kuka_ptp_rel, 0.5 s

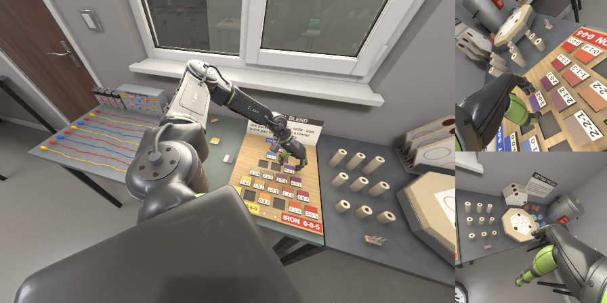R joints 129 40 -84 101 -87 97 -118, 448 -145 478, 0 0 -100, 100 0 0, 96, tips 15 -12 123, 21 106 124, 4 106 125, -13 107 122, -28 104 102. L joints 96 65 -126 96 -66 25 144, 481 303 49, 2 0 -100, -68 74 -1, 48, tips 15 -15 124, 24 -78 126, 7 -78 126, -10 -42 57, -22 -41 52. Torso joints 391. Base. Head 63 49. Camera 59 70 597, 30 59 -75, 89 -46 0

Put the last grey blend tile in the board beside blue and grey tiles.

R: PTP_REL {A1 -0.08, A2 0.01, A3 -0.04, A4 -0.11, A5 -0.05, A6 -0.06, A7 -0.11}
L: PTP_REL {A1 -7.10, A2 9.71, A3 12.00, A4 -7.58, A5 17.86, A6 33.08, A7 -52.44}
L: GRIP(47.4)
L: SET_thumb({thumb_x -0.1, thumb_y -1.2, thumb_z 0.0})
L: SET_ring({ring_x 0.2, ring_y 1.5, ring_z 6.4})
L: SET_little({little_x 0.2, little_y 1.1, little_z 4.9})
